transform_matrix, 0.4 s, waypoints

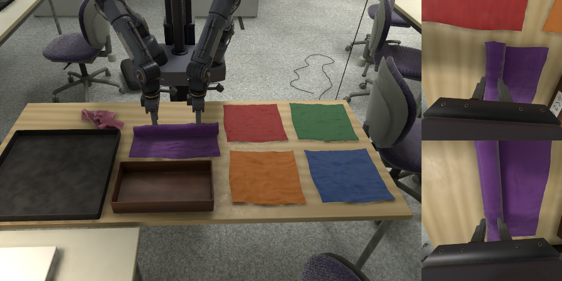R 492 -89 76, 0 0 -100, 100 0 0, 26. L 489 90 76, 0 -1 -100, 100 0 0, 26. Base. Camera 1567 88 927, -74 4 -67, 4 100 1
right matrix: 0.005 1.000 0.001 0.492 1.000 -0.005 0.002 -0.089 0.002 0.001 -1.000 0.076; gripper: 0.026
left matrix: 0.002 1.000 0.002 0.489 1.000 -0.002 -0.006 0.090 -0.006 0.002 -1.000 0.076; gripper: 0.026
base: 0.000 0.000 0.000

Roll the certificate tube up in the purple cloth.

right matrix: 0.005 1.000 -0.002 0.471 1.000 -0.005 0.001 -0.088 0.001 -0.002 -1.000 0.056
left matrix: 0.003 1.000 -0.003 0.468 1.000 -0.003 -0.005 0.091 -0.005 -0.003 -1.000 0.057
